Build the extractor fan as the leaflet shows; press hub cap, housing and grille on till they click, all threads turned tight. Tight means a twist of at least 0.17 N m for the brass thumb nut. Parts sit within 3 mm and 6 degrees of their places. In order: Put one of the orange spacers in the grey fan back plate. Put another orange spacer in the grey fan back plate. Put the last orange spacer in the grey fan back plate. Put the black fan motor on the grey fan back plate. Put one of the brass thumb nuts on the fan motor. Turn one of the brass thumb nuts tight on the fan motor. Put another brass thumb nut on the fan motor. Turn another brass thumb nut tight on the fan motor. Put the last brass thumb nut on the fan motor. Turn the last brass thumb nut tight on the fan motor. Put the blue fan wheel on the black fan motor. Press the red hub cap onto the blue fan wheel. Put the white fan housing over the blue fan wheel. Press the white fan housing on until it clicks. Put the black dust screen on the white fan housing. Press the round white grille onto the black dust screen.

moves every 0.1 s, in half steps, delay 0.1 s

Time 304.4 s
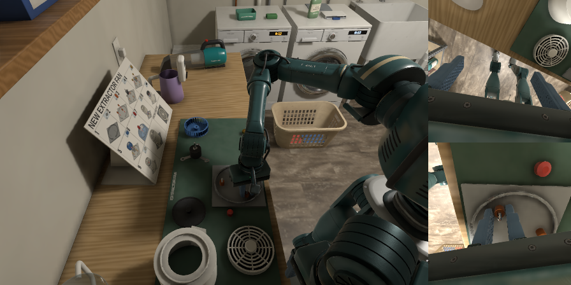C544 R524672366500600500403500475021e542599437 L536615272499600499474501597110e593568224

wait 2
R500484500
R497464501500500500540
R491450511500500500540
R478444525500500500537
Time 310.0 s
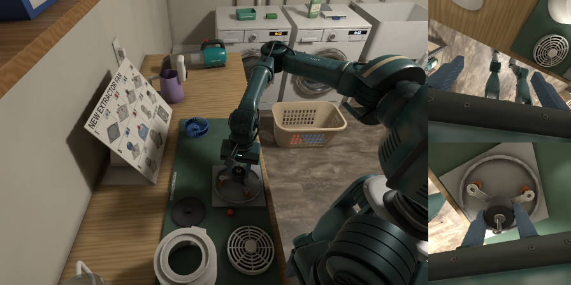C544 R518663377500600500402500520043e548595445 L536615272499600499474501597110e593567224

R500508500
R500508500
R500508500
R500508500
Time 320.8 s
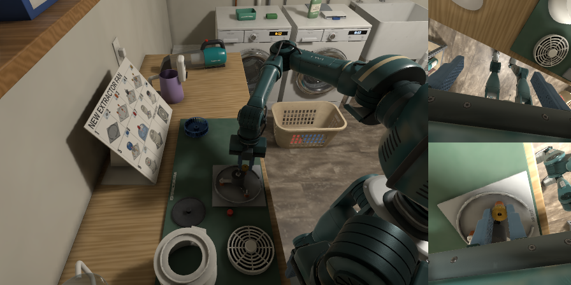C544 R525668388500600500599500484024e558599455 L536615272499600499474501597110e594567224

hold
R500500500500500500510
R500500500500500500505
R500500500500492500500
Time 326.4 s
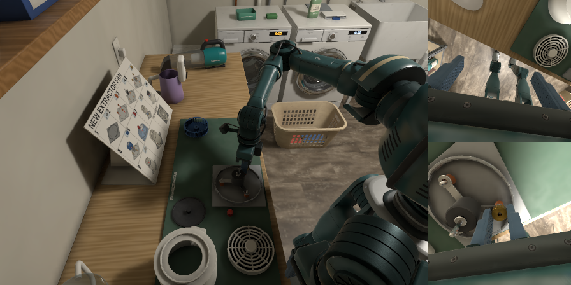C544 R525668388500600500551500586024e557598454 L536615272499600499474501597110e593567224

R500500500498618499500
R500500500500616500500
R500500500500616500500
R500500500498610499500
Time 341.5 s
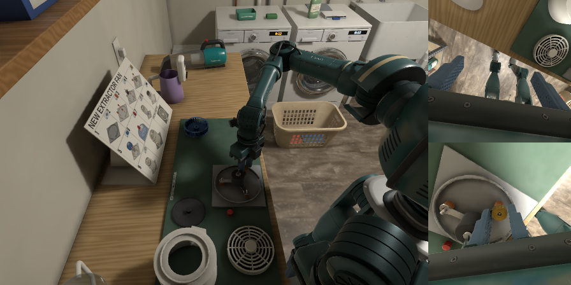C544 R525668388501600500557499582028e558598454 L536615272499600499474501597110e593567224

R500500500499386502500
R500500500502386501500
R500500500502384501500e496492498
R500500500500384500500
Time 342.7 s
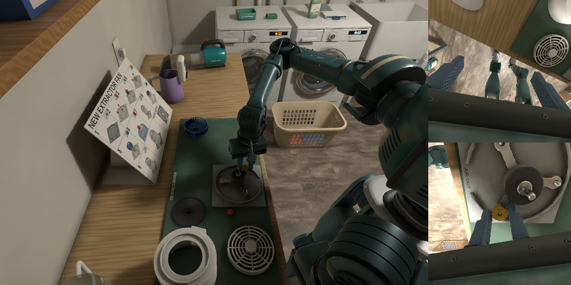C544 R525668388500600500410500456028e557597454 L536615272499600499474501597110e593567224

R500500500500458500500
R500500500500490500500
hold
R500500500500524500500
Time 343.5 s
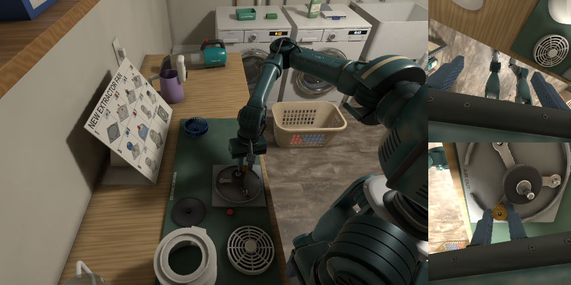C544 R525668388500600500400500499024e557597454 L536615272499600499474501597110e594567224

R500500500500606500500
R500500500498606499500
R500500500498606499500e500496500
R500502500499606497500
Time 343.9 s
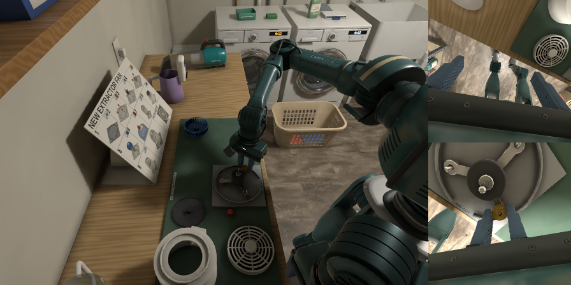C544 R525668388499600500430500572024e558597454 L536615272499600499474500597110e593567224

R500504500499606497500
R500508500500606500500
R500510500500606500500
R500512500498606499500
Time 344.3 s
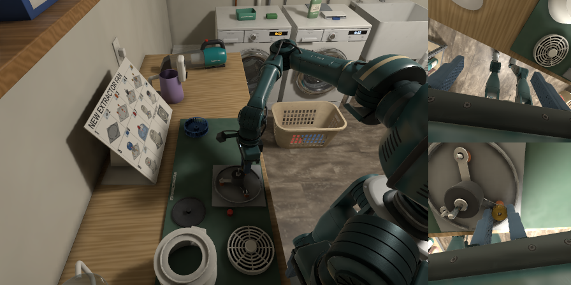C544 R525668388499600500504500600024e557598454 L536615272499600499474500597110e593567224

R500512500499606497500
R500512500499598497500e498500499
R500512500499584497500
R500512500500570500500
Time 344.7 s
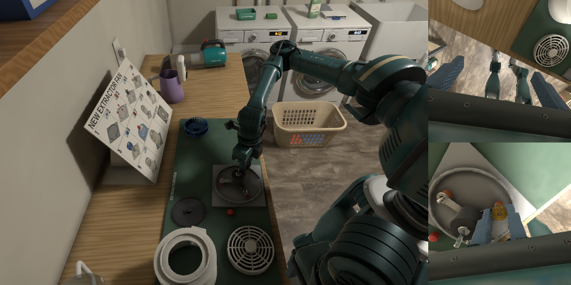C544 R525669388500600500569500572024e557598454 L536615272499600499474500597110e594567224

R500510500500558500500
R500510500498550499500
R500508500499546497500
R500508500501540498500
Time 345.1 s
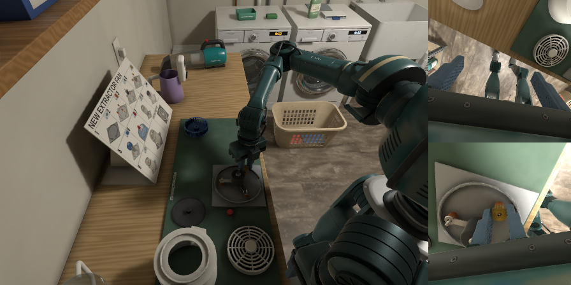C544 R525669388500600500592500540024e558599454 L536615272499600499474500597110e594567224

R500508500500534500500
R500508500500524500500
hold
hold
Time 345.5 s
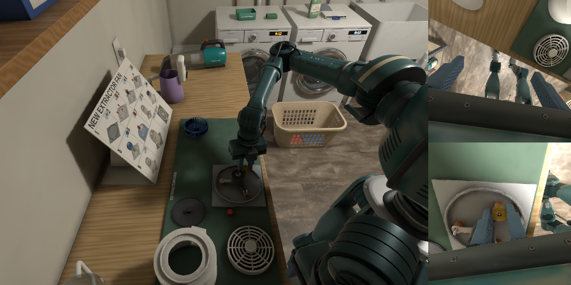C544 R525669388500600500597500525024e558599454 L536615272499600499474500597110e593567224

R500502500
R499496502498498499510
R499496502498498499505
hold
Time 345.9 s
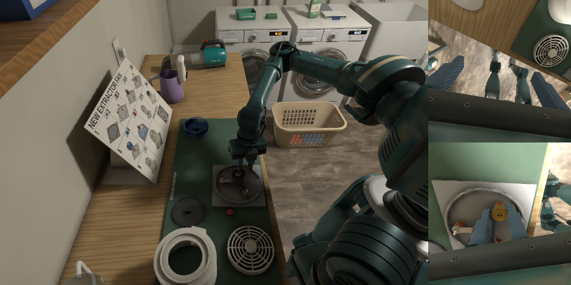C544 R524668388500600500597500525033e558599455 L536615272499600499474501597110e593567224

hold
hold
R500500500
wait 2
R500482500
R501466503500496500514
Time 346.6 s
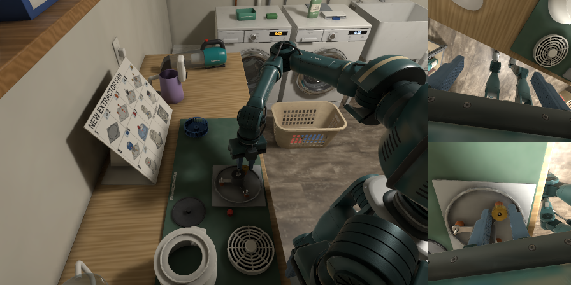C544 R525668388500600500597500525029e558599455 L536615272499600499474501597110e593567224

R505466519502480501500
R506474542502460501500
R508486571500434500500
R512496593500412500500
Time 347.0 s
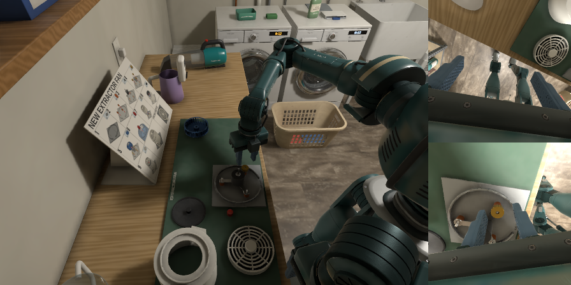C544 R525661395500600500589500546043e566596461 L536615272499600499474500597110e593567224

R513502600500404500500
R512504597502404501500
R512506588502404501500
R510512576502406501500
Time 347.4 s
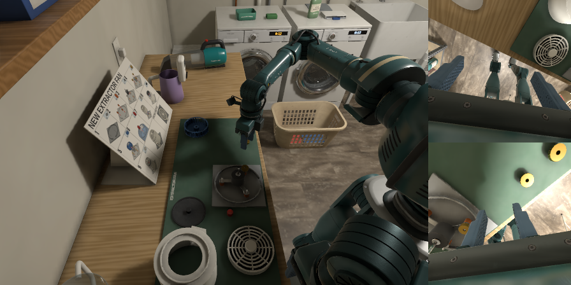C544 R528661416500600500537500593043e584594469 L536615272499600499474500597110e593567224

R508526558500438500500
R504538537500476500500
R501528518
hold
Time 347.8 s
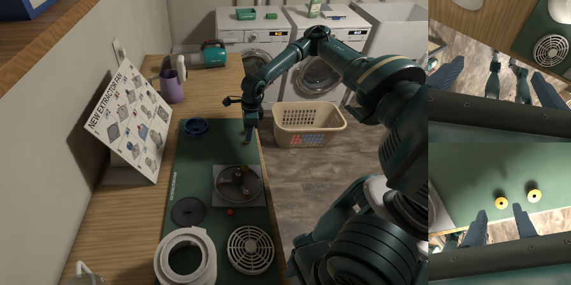C544 R530667427500600500500500600043e589592470 L536615272499600499474500597110e594567224

hold
hold
R499516497
R499530497
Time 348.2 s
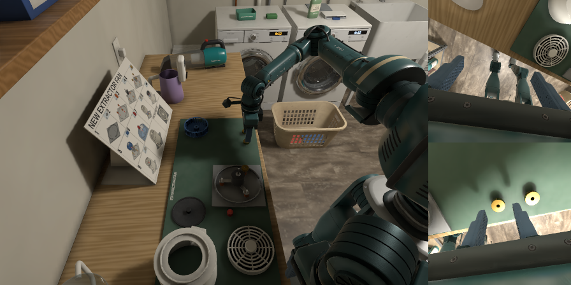C544 R530669428500600500501500600043e588593470 L536615272499600499474500597110e593567224

R498532499
R500528500500500500473
R500516500
hold
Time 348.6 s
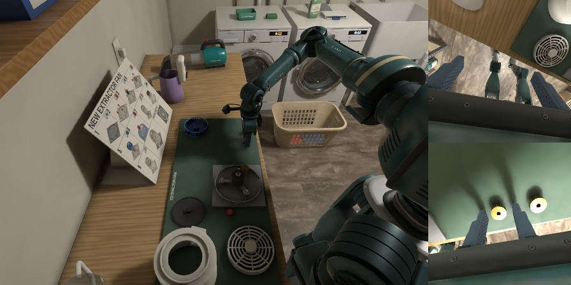C544 R530675428500600500501500600031e586593470 L536615272499600499474501597110e593567224

R500500500
hold
hold
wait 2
R496480489500500500490
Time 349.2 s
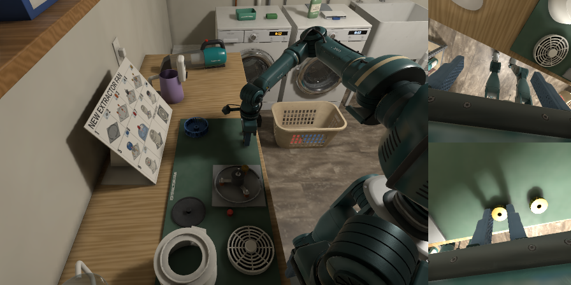C544 R530675428500600500501500600024e586593470 L536615272499600499474501597110e593567224

R490460478500492500500
R481458459500460500500
R471464442500428500500
R464468428500414500500e431508474
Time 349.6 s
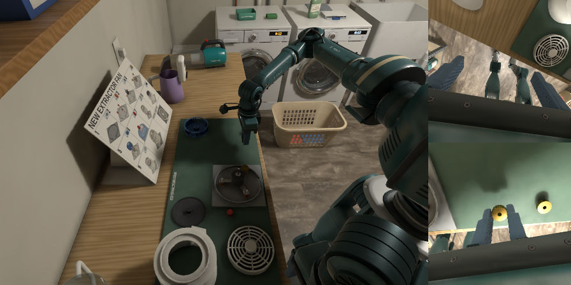C544 R526666419500600500472500596024e581595468 L536615272499600499474501597110e593567224

R461470420500414500500e423504466
R460470417502414501500e421498461
R460470417501412503500e424498454
R460468417499412502500e428500449
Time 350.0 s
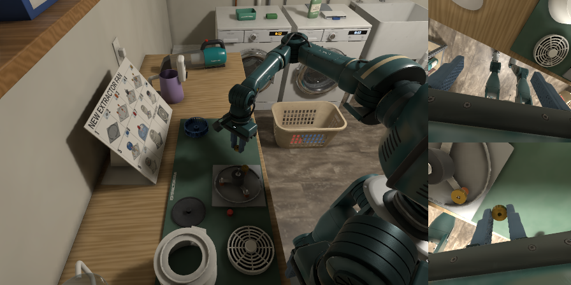C544 R517660401500600500418500558024e563595459 L536615272499600499474501597110e593567224

R460470417500414500500e429500443
R463476420500414500500e434494441
R465484426500416500500e444496443
R472504440499434502500
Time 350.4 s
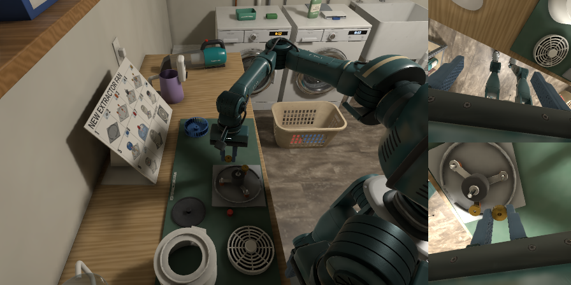C544 R508654383500600500400500496024e549594446 L536615272499600499474501597110e593567224

R480526456499456502500
R489542476500478500500
R493546491
R499530497
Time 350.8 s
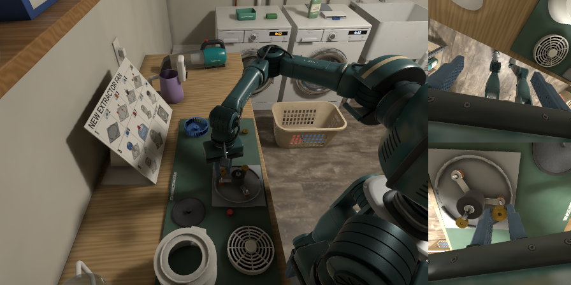C544 R505662377500600500403500475024e544597440 L536615272499600499474501597110e593567224

hold
hold
hold
hold
R499504502
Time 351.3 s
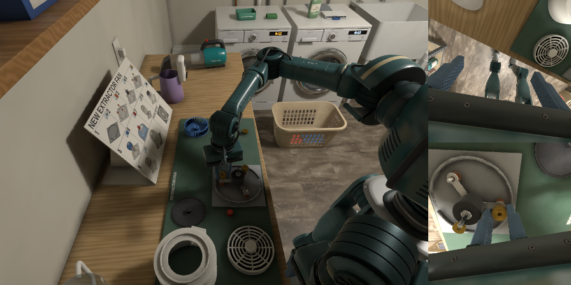C544 R505663377500600500403500475024e544598440 L536615272499600499474501597110e593567224

R499508502
R501510503
R500510500
R500512500
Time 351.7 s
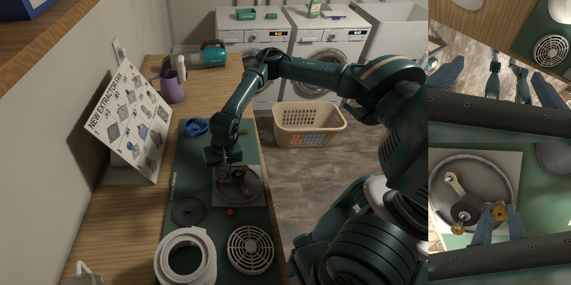C544 R505665377500600500403500475024e544599440 L536615272499600499474501597110e593567224

R500512500
R500512500
R500510500500498500500
hold
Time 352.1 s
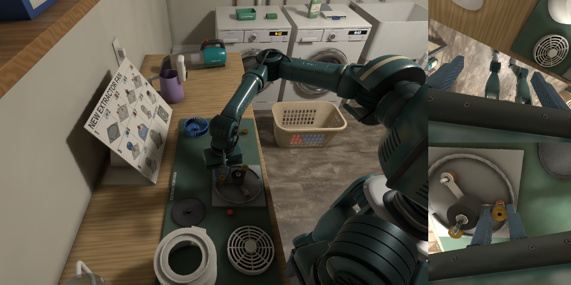C544 R505668377500600500403500475024e544600440 L536615272499600499474501597110e593567224

hold
hold
R500502500500546500500
R500502500500590500500
R500502500500606500500
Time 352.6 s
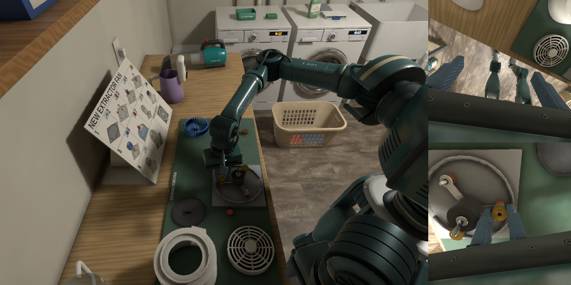C544 R505668377500600500400500498024e544600440 L536615272499600499474501597110e593567224

R500502500500608500500e500500500
R500502500498608499500
R500502500498608499500
R500502500500608500500
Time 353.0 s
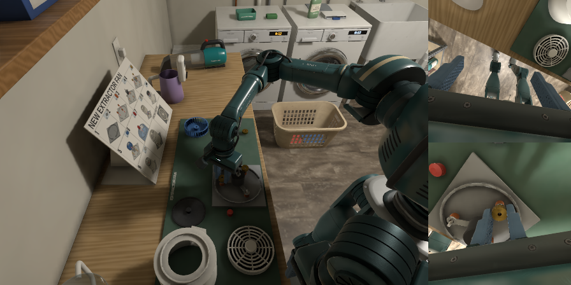C544 R505668377500600500430500571024e545601440 L536615272499600499474500597110e593567224

R500502500500606500500
R500502500498606499500e500500500
R500500500498606499500
R500500500498606499500
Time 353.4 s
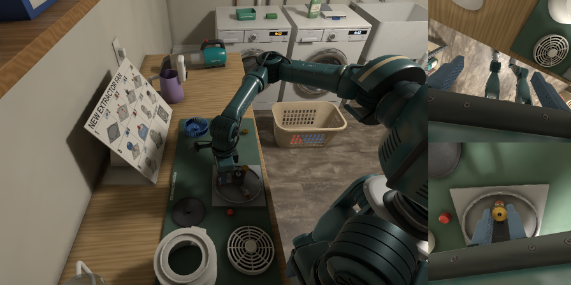C544 R505668377500600500503500600024e545601440 L536615272499600499474500597110e593567224

R500500500498608499500
R500500500498608499500
R500500500498602499500
R500500500498576499500e500498500
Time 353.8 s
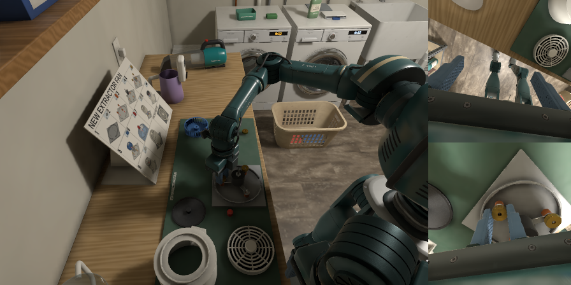C544 R505668377500600500575500567024e545603440 L536615272499600499474500597110e593567224

R500500500498550499500
R500500500498538499500
R500500500500534500500
R500500500500534500500
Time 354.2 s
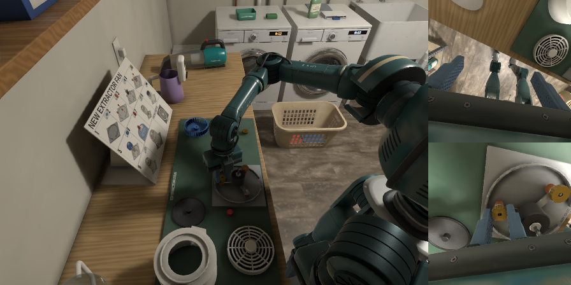C544 R505668377500600500594500533024e545603440 L536615272499600499474501597110e593567224

R500500500500540500500
R500500500500566500500
R500500500500584500500
R500500500500558500500
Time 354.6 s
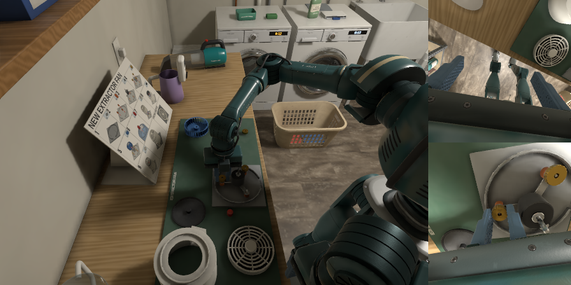C544 R505668377500600500600500491024e545604440 L536615272499600499474501597110e593567224

hold
R500498500500504500500
hold
hold
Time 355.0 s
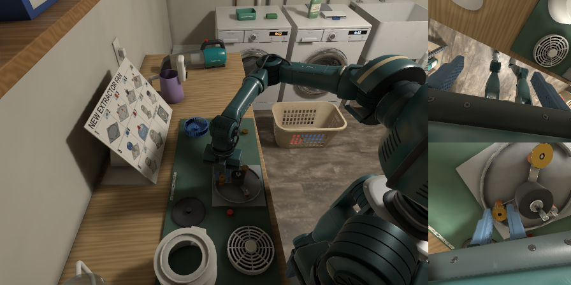C544 R505668377500600500597500474024e545604440 L536615272499600499474501597110e593567224

hold
hold
R500500500500500500510
R500500500500500500505
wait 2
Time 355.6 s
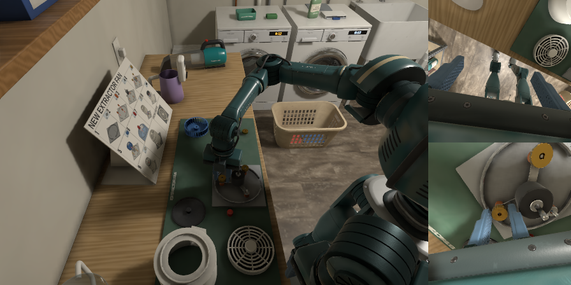C544 R505668377500600500597500474029e545604440 L536615272499600499474501597110e593567224

R500500500500474500500
R500500500500426500500e498492499
R500500500500394500500
R500500500500384500500
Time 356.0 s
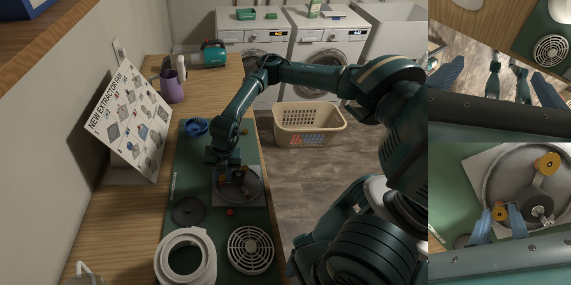C544 R505668377500600500599500510029e545603440 L536615272499600499474501597110e593567224

R502500501502382501500
R500500500502382501500
R500500500500384500500e498492499
R500500500500384500500
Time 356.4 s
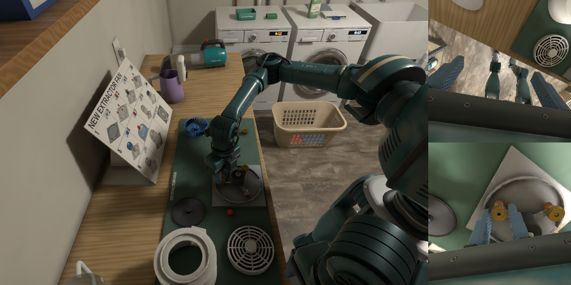C544 R505668377500600500554499584029e545602440 L536615272499600499474501597110e593567224

R500500500499382502500
R500500500499382502500
R500500500500384500500
R500500500500384500500e498490499
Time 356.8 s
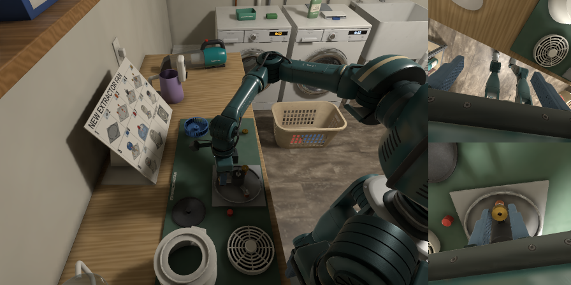C544 R505668377500600500469500595029e545601440 L536615272499600499474501597110e593567224

R500500500500382500500
R500498500499382502500
R500500500499384502500
R500500500502384501500
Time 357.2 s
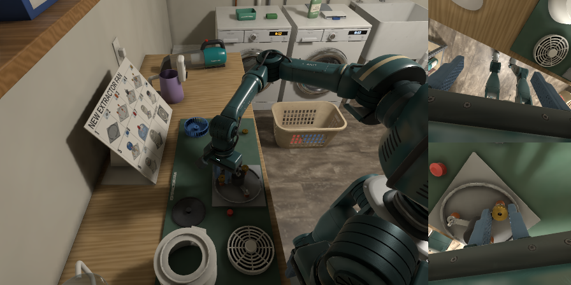C544 R505668377500600500406500535029e545600440 L536615272499600499474501597110e593567224

R500500500502382501500
R500500500500382500500e498492499
R500500500500384500500
R500500500500384500500
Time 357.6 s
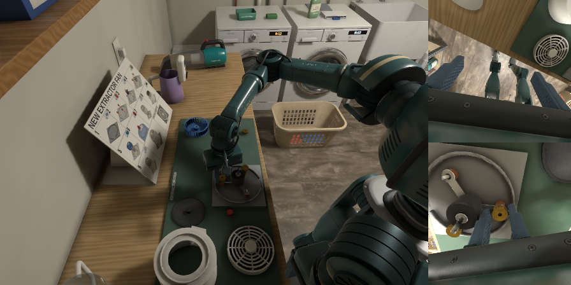C544 R505668377500600500414500449029e544599440 L536615272499600499474501597110e594567224

R500500500500382500500
R500500500500382500500
R500500500499384502500e497492497
R500500500499384502500
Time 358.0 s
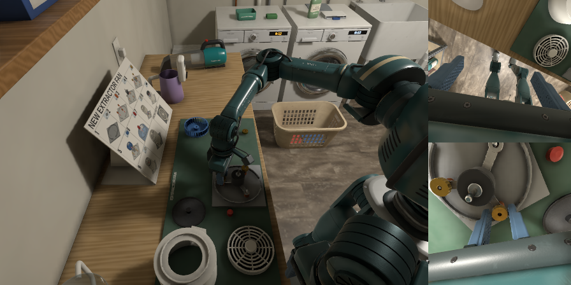C544 R505668377500600500485500401029e544598440 L536615272499600499474501597110e593567224

R500500500502382501500
R500500500502382501500
R500500500500410500490
R500500500500458500500
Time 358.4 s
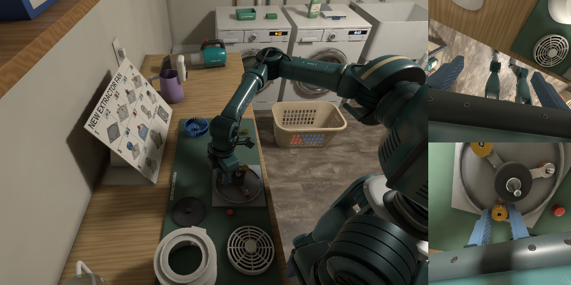C544 R505668377500600500566500425029e544598440 L536615272499600499474501597110e593567224

R500500500500490500500
hold
R500500500500526500500
R500500500500574500494
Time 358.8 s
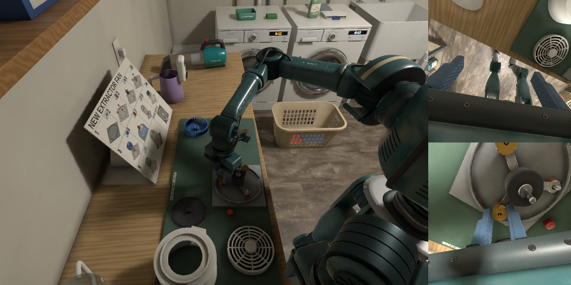C544 R505668377500600500572500430024e544598440 L536615272499600499474501597110e593567224

R500500500500606500500e500498500
R500500500500616500500
R500500500498618499500
R500500500498618499500
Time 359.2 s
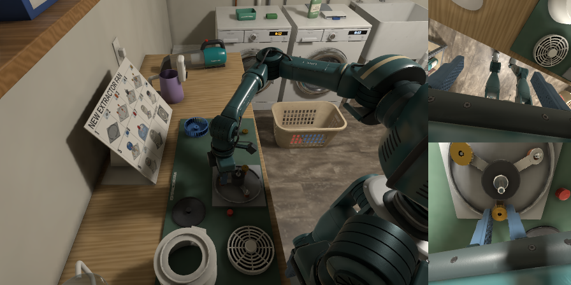C544 R505668377500600500501500400024e544599440 L536615272499600499474500597110e593567224

R500500500499616497500
R500500500498616499500e500498500
R500500500500618500500
R500500500500618500500
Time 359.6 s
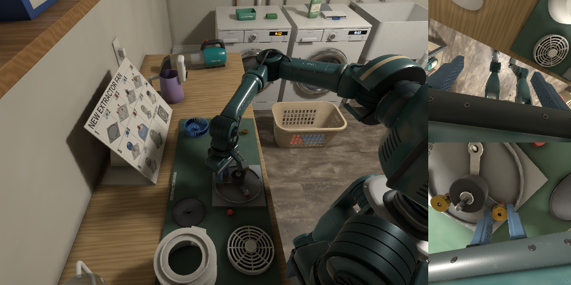C544 R505668377500600500423500436024e544599440 L536615272499600499474500597110e593567224

R500500500500618500500
R500500500498616499500
R500500500498616499500e500500500
R500500500499618497500
